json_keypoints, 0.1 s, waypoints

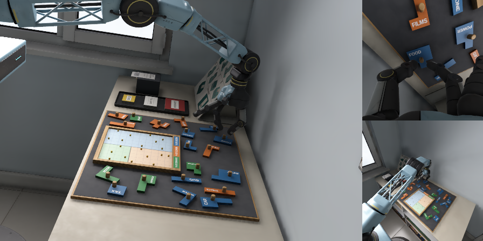R 921 284 69, -5 4 -100, -82 57 7, 20, tips 0 -23 176, 30 124 157, 0 21 178, -30 124 157. Base. Camera 622 -1199 706, 8 92 -39, 99 -2 15
{"arm": {"points": [927.4, 279.2, 188.9, 937.5, 272.4, 67.8, 904.3, 295.5, 70.5], "thumb": [0.0, -23.3, 175.6], "index": [30.3, 124.4, 157.2], "middle": [0.0, 20.5, 178.0], "ring": [-30.3, 124.4, 157.2]}, "base": [0.0, 0.0, 0.000]}

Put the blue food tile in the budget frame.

{"arm": {"points": [927.8, 279.2, 173.6, 938.2, 272.3, 52.6, 905.9, 295.9, 55.1], "thumb": [0.0, -23.9, 176.1], "index": [30.3, 125.5, 156.7], "middle": [0.0, 20.3, 177.6], "ring": [-30.3, 125.5, 156.7]}, "base": [0.9, 0.0, 0.000]}
